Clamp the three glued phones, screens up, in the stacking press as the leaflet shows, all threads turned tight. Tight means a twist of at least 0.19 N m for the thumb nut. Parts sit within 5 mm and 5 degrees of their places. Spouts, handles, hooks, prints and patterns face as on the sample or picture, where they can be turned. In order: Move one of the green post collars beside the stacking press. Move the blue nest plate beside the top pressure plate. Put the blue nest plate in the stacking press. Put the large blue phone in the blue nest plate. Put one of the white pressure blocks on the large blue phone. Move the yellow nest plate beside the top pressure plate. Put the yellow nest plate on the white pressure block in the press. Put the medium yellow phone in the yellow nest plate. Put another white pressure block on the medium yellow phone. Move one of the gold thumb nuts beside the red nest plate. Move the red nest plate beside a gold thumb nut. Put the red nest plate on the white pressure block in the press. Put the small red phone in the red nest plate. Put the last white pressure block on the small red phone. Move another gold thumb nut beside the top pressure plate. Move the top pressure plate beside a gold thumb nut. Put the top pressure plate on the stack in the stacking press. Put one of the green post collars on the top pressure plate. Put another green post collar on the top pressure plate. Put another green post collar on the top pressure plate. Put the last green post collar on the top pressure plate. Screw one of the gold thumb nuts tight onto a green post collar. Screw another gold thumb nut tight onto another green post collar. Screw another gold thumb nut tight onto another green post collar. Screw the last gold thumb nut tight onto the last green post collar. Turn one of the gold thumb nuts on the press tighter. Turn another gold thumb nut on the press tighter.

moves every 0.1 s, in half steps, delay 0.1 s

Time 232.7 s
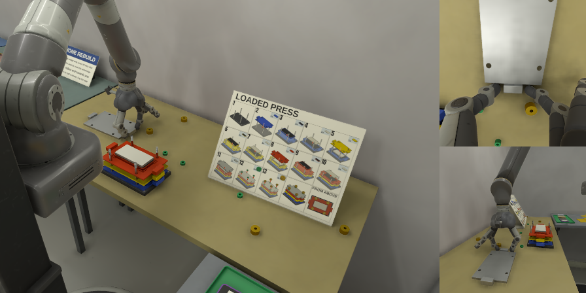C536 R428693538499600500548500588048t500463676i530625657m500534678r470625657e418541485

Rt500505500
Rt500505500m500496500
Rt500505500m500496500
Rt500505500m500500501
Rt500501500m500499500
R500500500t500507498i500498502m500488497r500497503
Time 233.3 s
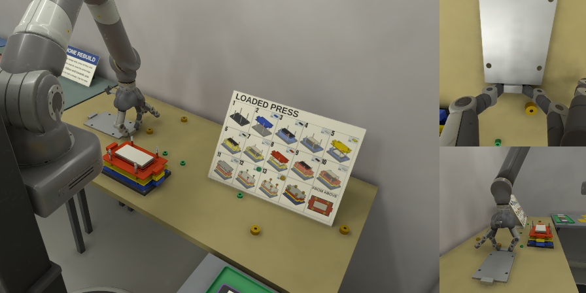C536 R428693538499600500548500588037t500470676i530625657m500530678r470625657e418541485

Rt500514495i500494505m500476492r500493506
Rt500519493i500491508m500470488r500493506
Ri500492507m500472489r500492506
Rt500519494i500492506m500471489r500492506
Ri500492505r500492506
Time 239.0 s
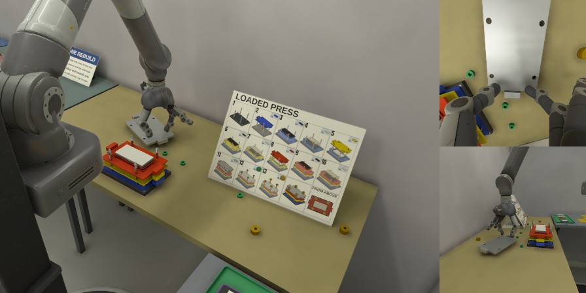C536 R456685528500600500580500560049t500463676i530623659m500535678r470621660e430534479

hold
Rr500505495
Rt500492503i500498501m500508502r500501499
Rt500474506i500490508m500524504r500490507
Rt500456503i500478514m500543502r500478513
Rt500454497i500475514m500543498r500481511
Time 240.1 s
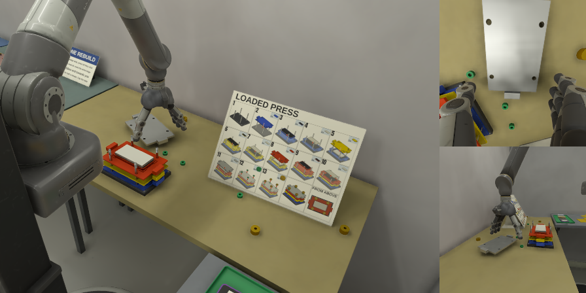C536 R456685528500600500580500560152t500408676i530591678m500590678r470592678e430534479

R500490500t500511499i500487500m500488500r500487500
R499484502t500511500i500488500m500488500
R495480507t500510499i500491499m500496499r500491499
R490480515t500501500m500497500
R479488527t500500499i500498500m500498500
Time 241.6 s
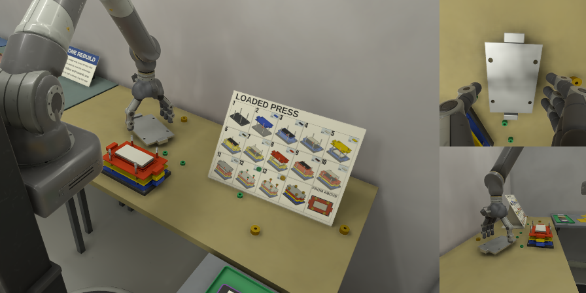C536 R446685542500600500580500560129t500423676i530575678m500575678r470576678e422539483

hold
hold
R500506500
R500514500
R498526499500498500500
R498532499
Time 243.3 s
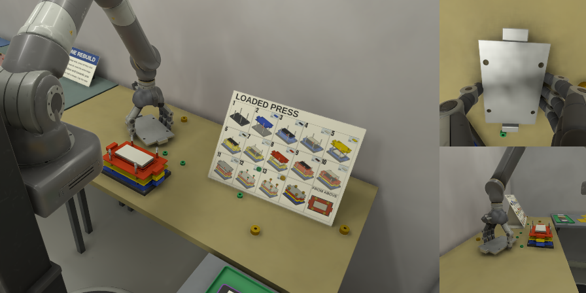C536 R445692542500600500579500561116t500428676i530568678m500567678r470567678e423544486

Rt500520502i500490501m500489501r500491501
Rt500531501i500483501m500482501r500484501
hold
Rt500533499i500481500m500480500r500481500
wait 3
R500490500
R500476497
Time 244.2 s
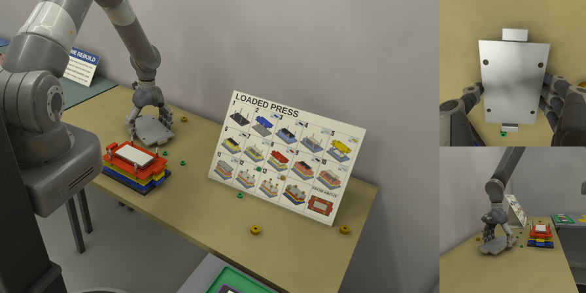C536 R445692542500600500579500561113t500430677i530566678m500566678r470566678e423544486

R501454488501496498500
R501436474500494500500
R502428452500492500500
R502430433500488500500
R502434423500486500500
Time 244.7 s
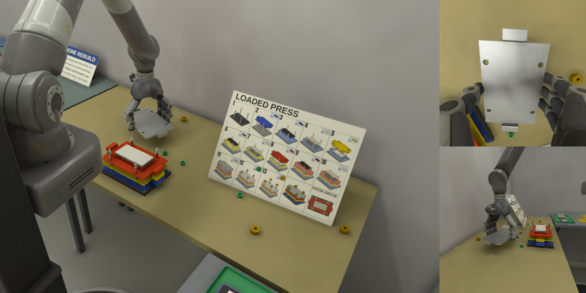C536 R446678534500600501576499565113t500430677i530566678m500566678r470566678e423528476

R500438420499486502500
R502444416497484500500
R505452413497484500500
R507460410497484500500
R508466408497484500500
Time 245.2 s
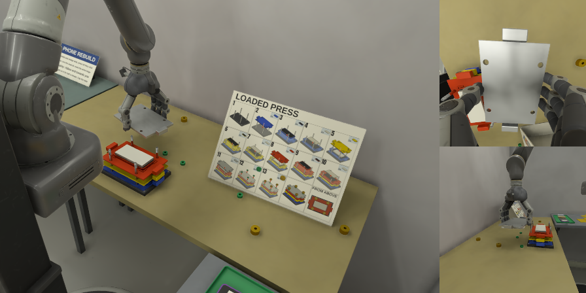C536 R446664511500600501565499576113t500430677i530566678m500566678r470566678e424511458

R510474409498484499500
R509482416500484500500
R510498434499488502500
R508512454497492500500
R504520476497496500500
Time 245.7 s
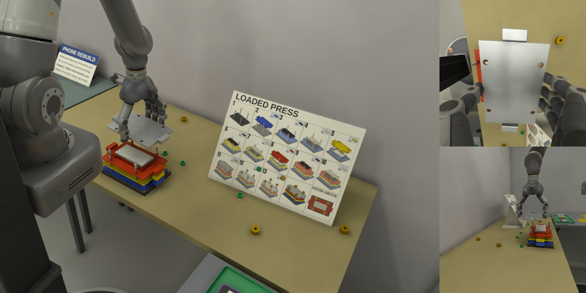C536 R449660489500600501554499584113t500430677i530566678m500566678r470566678e427505447

R500518490
R500510497
R500502500
hold
hold
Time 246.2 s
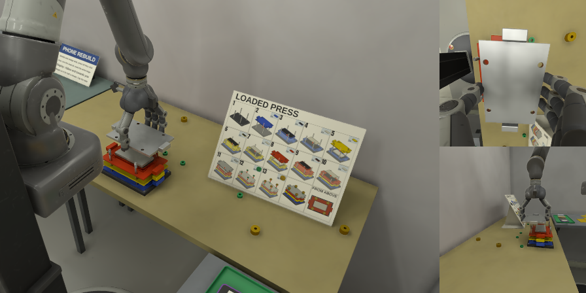C536 R449664487500600500553500585113t500430677i530566678m500566678r470566678e429506449

R496498492
R489502480500498500500
R482504470497498500500
R480508466
R484514474
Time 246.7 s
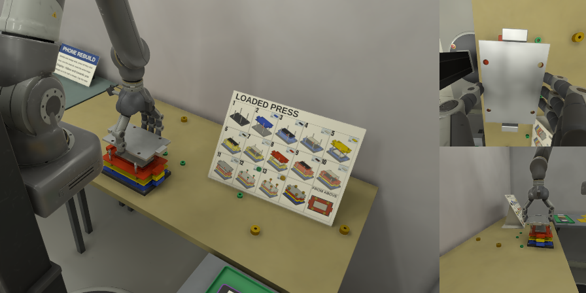C536 R446666482500600499552501585113t500430677i530566678m500566678r470566678e428506448

R492520487
R498520496
R500514497
R501508498
R501506498
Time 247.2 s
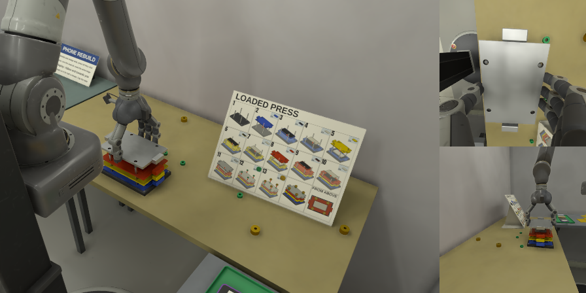C536 R444671480500600499552501585113t500430677i530566678m500566678r470566678e430508452

R500504500
hold
hold
hold
R500502500
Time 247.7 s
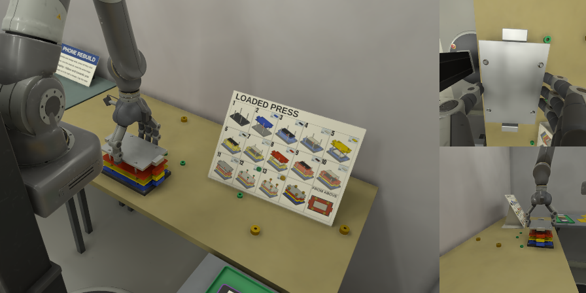C536 R444672480500600499553501585113t500430677i530566678m500566678r470566678e430509453

R500508500
R500510500
R498510499
R498506499
R500504500
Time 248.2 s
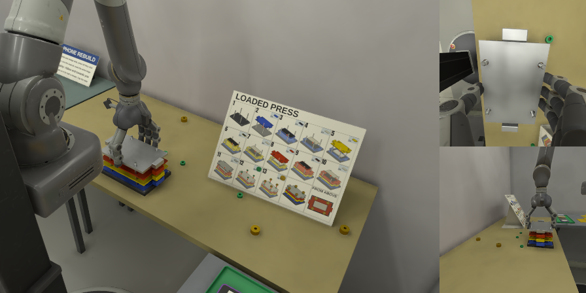C536 R444675480500600499553501585113t500430677i530566678m500566678r470566678e432511456

hold
hold
hold
R500500500t500525501i500487501m500486501r500487501
Rt500508501i500496501m500495501r500496501
Rt500499500i500501500m500501500r500501500
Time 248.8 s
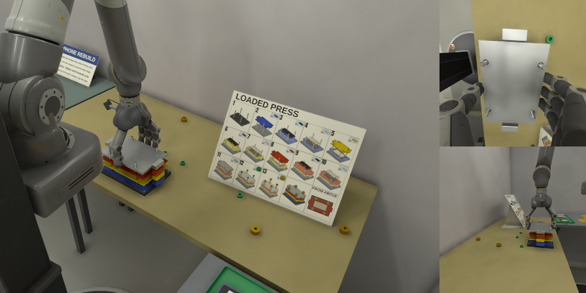C536 R444676480500600499553501585113t500429677i530566678m500566678r470566678e432512457

Rt500498500i500502500m500502500r500502500
Rt500497500i500503500m500503500r500503500
Rt500497500i500504500m500504500r500504500
Rt500495500i500506500m500506500r500506500
Rt500497500
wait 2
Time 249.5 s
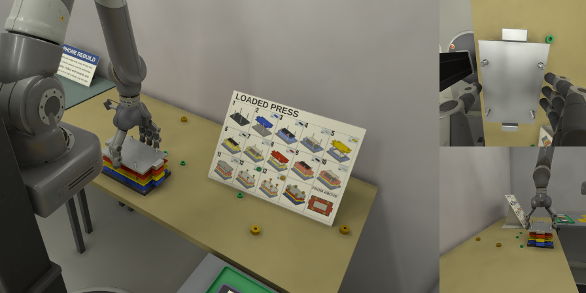C536 R444676480500600499553501585128t500423676i530574679m500574678r470574678e432512456

hold
hold
Rt500501500
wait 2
R500490500
R500476500
R500456500
R498440499
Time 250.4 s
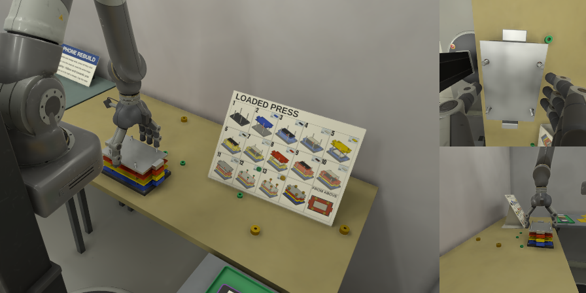C536 R444672480500600499553501585127t500423676i530574679m500574678r470574678e430508452

R498432499
R501434498
R502450501
R502472501
R500488500
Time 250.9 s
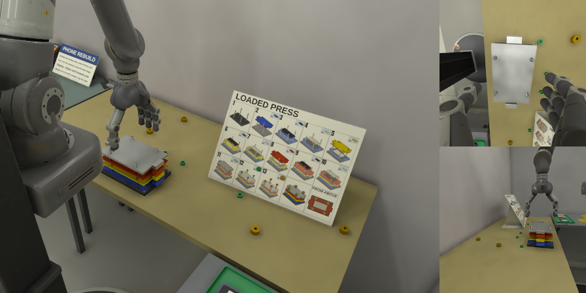C536 R444656480500600499552501585127t500423676i530574679m500574678r470574678e424500438

R500496500
R500500500
hold
hold
hold
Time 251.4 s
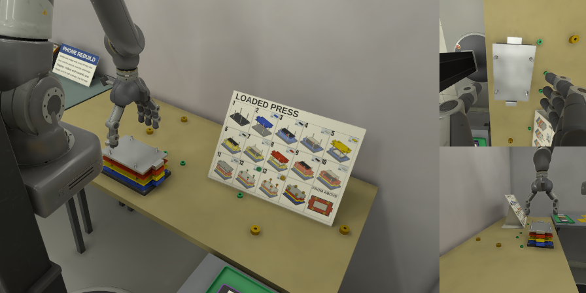C536 R444655480500600499553501585127t500423676i530574679m500574678r470574678e424500438

B496500500
B483500500
B467500501
B457500501
B456500501
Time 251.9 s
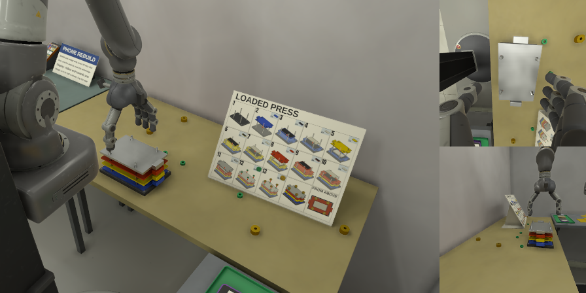C536 R440656472500600499552501585127t500423676i530574679m500574678r470574678e419500427

B463500501
B478500500
hold
hold
hold
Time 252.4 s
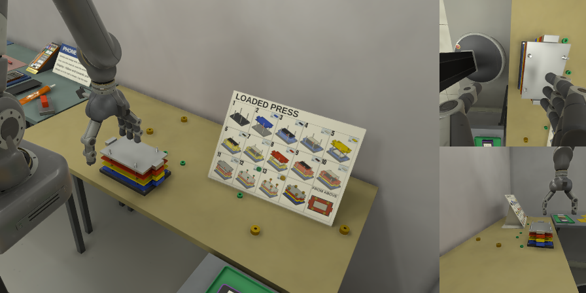C536 R434655459500600499552501585127t500423676i530574679m500574678r470574678e414500417

hold
hold
hold
hold
hold
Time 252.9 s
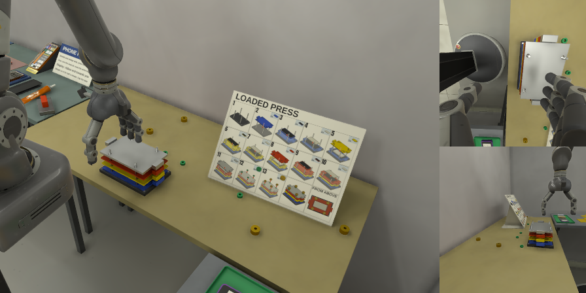C536 R435655460500600499552501585127t500423676i530574679m500574678r470574678e414500417

Ri500501500m500501500r500501500
Rt500497500i500509499m500503500r500509499
Rt500492501i500526494m500508501r500526494
Rt500489500i500533489m500513500r500533489
Rt500490500i500536483m500512499r500536483
